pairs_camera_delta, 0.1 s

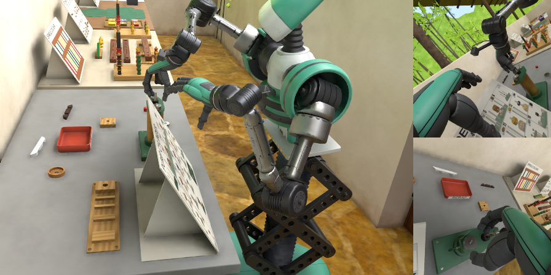R -162 -140 1312, -6 89 46, -83 -30 47, 44, tips 15 17 124, 23 76 125, 6 76 125, -10 41 66, -22 39 60. L -44 -82 1061, -46 48 75, 49 84 -23, 96, tips 15 12 123, 21 -106 124, 4 -106 125, -13 -107 122, -28 -104 102. Base. Camera 1536, 7 -89 -46

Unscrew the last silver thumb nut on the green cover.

R: position x=-2 y=+8 z=+4 rotation rx=+0.0 ry=-0.1 rz=-0.1 grip=-1 thumb thumb_x=+0 thumb_y=+0 thumb_z=+0 index index_x=+0 index_y=+0 index_z=+0 middle middle_x=+0 middle_y=+0 middle_z=+0 ring ring_x=+0 ring_y=+0 ring_z=-1 little little_x=+0 little_y=+0 little_z=+0 | L: position x=+0 y=+0 z=+0 | base forward=+0 left=+0 turn_left=+0.0
